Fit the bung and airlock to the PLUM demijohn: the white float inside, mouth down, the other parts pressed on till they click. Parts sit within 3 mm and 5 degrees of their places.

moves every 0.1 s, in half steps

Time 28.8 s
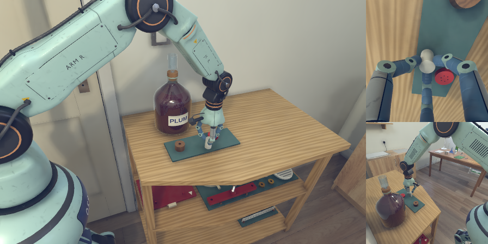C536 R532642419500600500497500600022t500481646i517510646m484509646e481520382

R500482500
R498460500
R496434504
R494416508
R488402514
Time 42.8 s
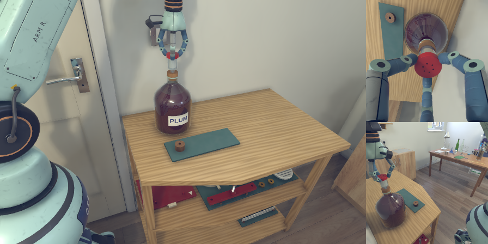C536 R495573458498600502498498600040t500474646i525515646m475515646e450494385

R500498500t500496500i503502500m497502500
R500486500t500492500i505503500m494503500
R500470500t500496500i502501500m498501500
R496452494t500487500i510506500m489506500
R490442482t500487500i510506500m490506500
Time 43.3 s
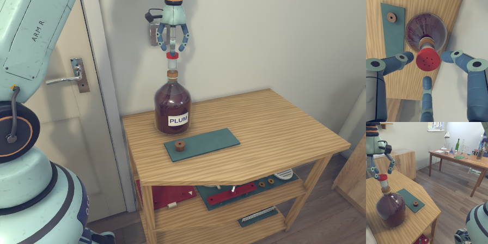C536 R495566457498600502498497600056t500465646i531519647m469518646e449493384

R473448461i509505500m491505500
R458466439
R454478433
R461486441i501500500
R471492457
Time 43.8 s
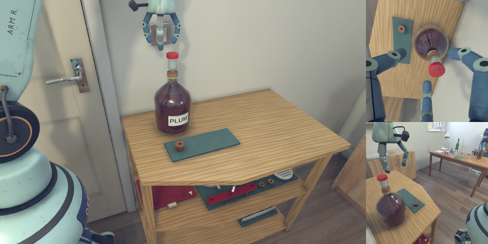C536 R485557443498600503498497600076t500454646i540523647m460523646e440482369

R481494472
hold
R498500496
R500500500
hold
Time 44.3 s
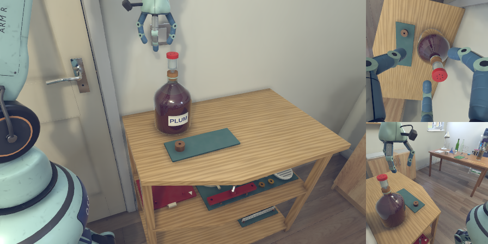C536 R482557439498600502498497600076t500454646i540523647m460523646e438480365

R500500500
hold
hold
hold
hold
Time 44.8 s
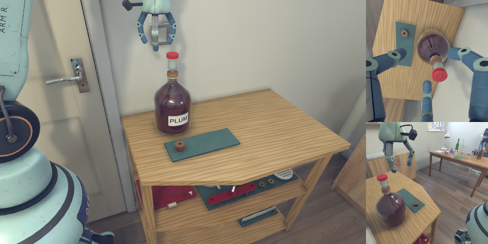C536 R482557439498600502498498600076t500454646i540523647m460523646e438480365

done
